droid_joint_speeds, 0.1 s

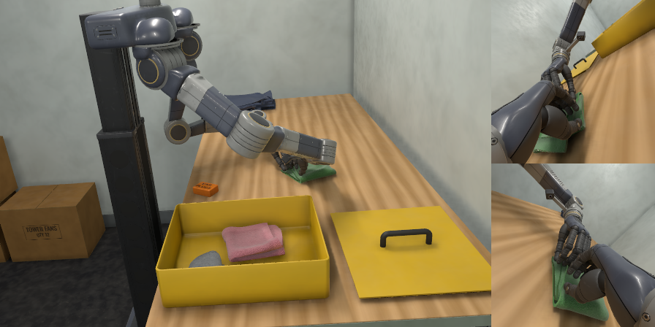R joints 29 58 -103 58 -36 57 73, 446 20 36, -10 46 -88, -18 86 47, 15, tips 15 32 124, 21 62 126, 4 62 125, -13 62 121, -28 64 109. L joints 31 -9 -16 92 68 -74 -91, 402 73 26, 26 -46 -85, -42 74 -53, 14, tips 15 -33 124, 21 -62 125, 4 -62 125, -13 -63 122, -28 -64 109. Torso joints 628. Base. Camera 325 -1381 639, -4 93 -38, 100 1 -8

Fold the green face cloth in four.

[0.03, 0.01, 0.00, -0.03, 0.01, 0.05, -0.02, 0.84, 0.000, 0.000, 0.000, 0.000, 0.000, 0.000, 0.000, 0.000, 0.000, 0.000, 0.000, 0.000, 0.000, 0.000, 0.000, 0.00, 0.00, 0.00, 0.00, 0.00, 0.00, 0.00, 0.84, 0.000, 0.000, 0.000, 0.000, 0.000, 0.000, 0.000, 0.000, 0.000, 0.000, 0.000, 0.000, 0.000, 0.000, 0.000, 0.000, 0.000, 0.000, 0.00]
